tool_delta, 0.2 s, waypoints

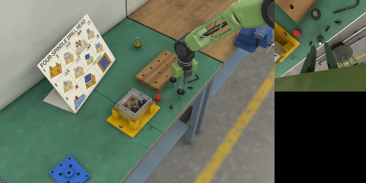R 213 1090 996, 0 100 0, 90 0 43, 26. Base. Camera 1202, 0 75 66, 100 0 0

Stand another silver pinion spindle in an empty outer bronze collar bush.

R500500523 B500500500
